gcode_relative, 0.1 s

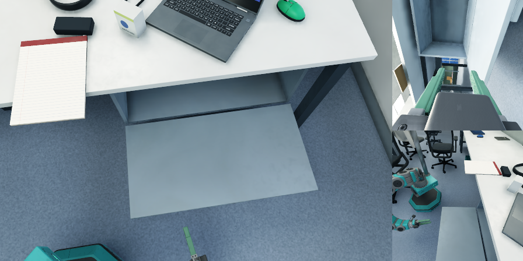R 490 -194 354, 57 82 -4, -3 -3 -100, 50. Camera 450 -267 1514, 31 23 -92, 59 -80 0

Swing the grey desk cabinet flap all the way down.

M2
